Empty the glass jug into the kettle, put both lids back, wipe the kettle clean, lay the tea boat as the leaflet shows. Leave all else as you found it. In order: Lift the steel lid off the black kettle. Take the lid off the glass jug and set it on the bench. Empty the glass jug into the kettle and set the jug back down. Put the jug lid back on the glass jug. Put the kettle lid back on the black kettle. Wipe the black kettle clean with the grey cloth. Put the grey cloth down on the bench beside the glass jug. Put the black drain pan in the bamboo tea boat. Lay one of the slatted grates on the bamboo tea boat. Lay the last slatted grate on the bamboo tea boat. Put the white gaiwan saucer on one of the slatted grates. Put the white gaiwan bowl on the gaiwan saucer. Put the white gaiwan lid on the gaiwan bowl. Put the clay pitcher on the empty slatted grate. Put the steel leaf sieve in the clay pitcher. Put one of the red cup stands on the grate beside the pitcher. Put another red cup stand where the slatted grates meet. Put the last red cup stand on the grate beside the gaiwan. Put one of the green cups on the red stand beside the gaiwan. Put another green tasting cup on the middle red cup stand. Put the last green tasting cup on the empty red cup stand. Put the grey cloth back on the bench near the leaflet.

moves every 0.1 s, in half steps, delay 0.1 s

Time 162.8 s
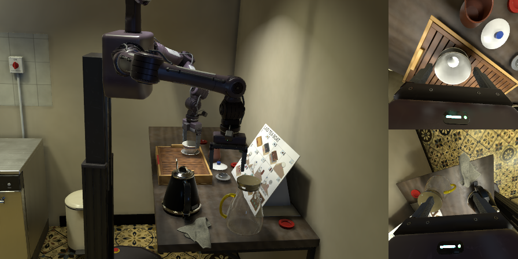C518 R535634553501600500400501503098e463546542 L502671712500600500561500421102e486572778

L572470478500500500460
L590488471500500500460e548492454
L591508470500500500461e549498446
L587526471
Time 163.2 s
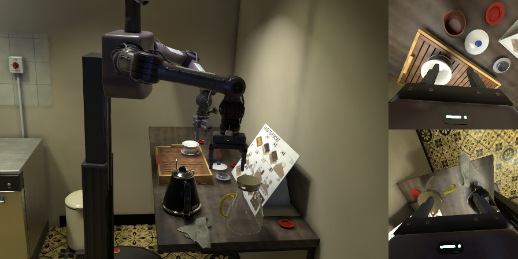C518 R535634553501600500400501503098e463546542 L518666707500600500561500421062e492570772

L581540473
L574550477
L565554481499500498500
L538536490
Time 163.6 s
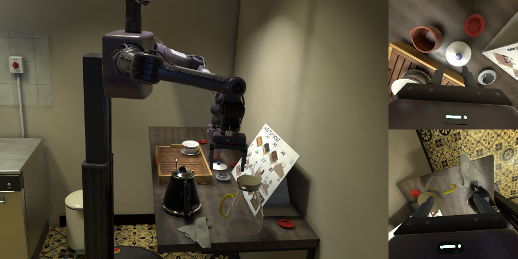C518 R535634553501600500400501503098e463546542 L536676700499600500561501421044e500574759

hold
hold
hold
hold
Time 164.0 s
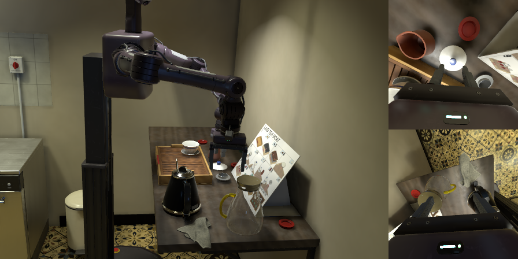C518 R535634553501600500400501503098e463546542 L539679699500600500561500421044e502576754

hold
L498532501500498500500
L498562501
L497560503
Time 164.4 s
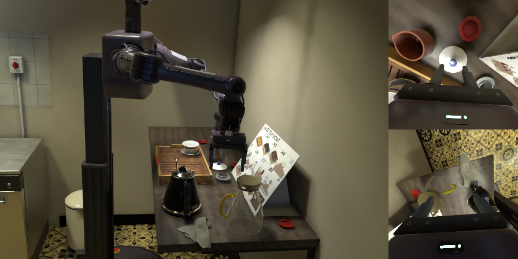C518 R535634553501600500400501503098e463546542 L539684699500600500562500422044e502577754

L498538504
L497518503
hold
hold
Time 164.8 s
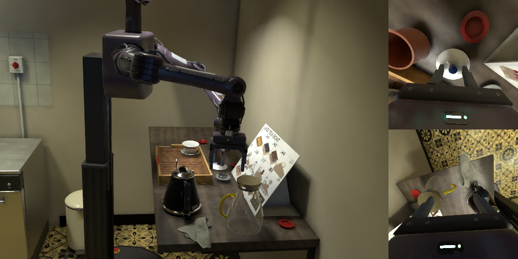C518 R535634553501600500400501503098e463546542 L539691699500600500562500422044e501582750

L497498503500500500470
hold
hold
hold
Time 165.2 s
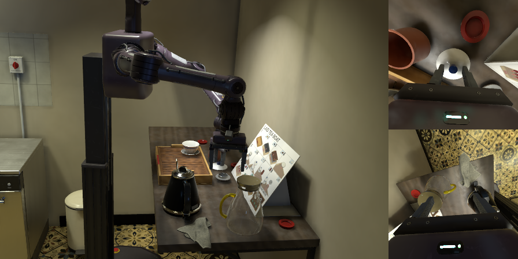C518 R535634553501600500400501503098e463546542 L539691700500600500562500422044e501582750

hold
hold
hold
hold
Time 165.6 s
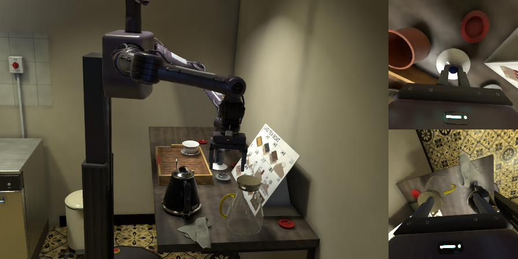C518 R535634553501600500400501503098e463546542 L539691700500600500562500422020e501582750

L498498501499500498492
L498494501
L497482503500500500500
L495446504
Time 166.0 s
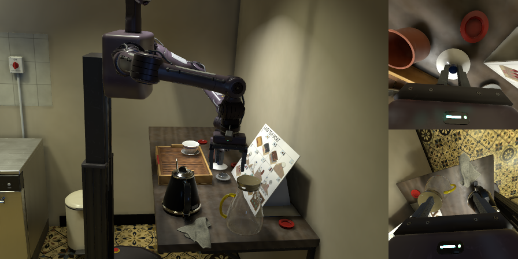C518 R535634553501600500400501503098e463546542 L539690699500600500562500422020e501582751

L490414503
L466404509e499452540
L443410518
L426420523
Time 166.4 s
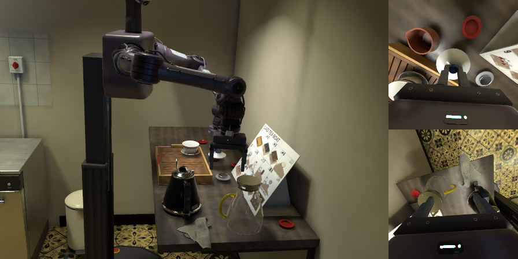C518 R535634553501600500400501503098e463546542 L535673701501600500562499422020e501574758

L416430526e476462550
L410444529e475456548
L403458529e472458545
L397478529e469474541
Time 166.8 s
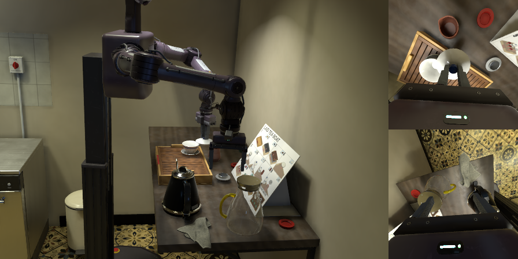C518 R535634553501600500400501503098e463546542 L516659706501600500562499422020e495565771

L400494529e466488538
L438500519
L478500508
hold
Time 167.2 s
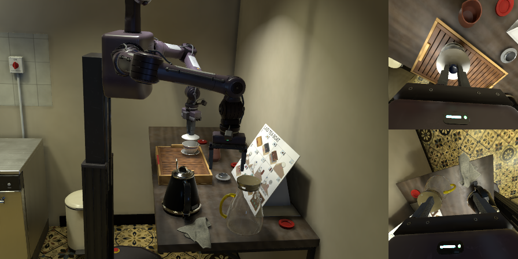C518 R534633553501600500400501503098e463546542 L500657711501600500562500422020e488561779

L500500500
hold
hold
L499514506500502500500
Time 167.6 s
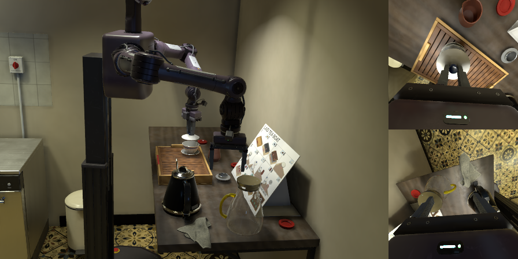C518 R535634553501600500400501503098e463546542 L500657711500600500562500422020e488561779

L505530509
L505536506
L501534504
L500524503
